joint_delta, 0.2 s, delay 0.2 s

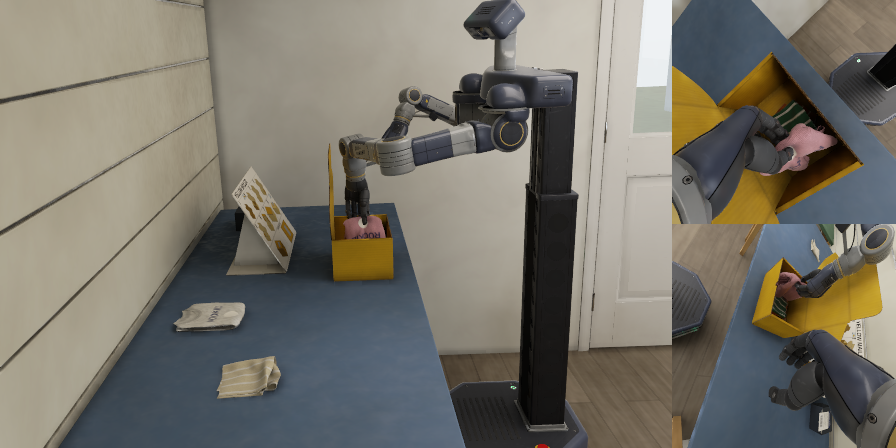R joints 101 73 -69 120 -82 89 125, 331 -343 273, 17 -26 -95, 38 91 -18, 45, tips 15 17 124, 21 76 126, 4 77 125, -13 77 121, -27 79 109. L joints 11 82 -92 76 -91 79 152, 451 2 160, -2 48 -88, 7 88 47, 1, tips 17 -42 122, 21 -58 125, 5 -57 125, -13 -53 122, -27 -55 109. Torso joints 636. Base. Camera 495 1920 728, 2 -96 -29, -100 -1 -4

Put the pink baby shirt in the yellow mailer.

R500500500501500500501500t500500500m500500500r500500500l500500500 L416473476429466460536499t500489496i499508497m500503499r500500500l500500500 B500500500
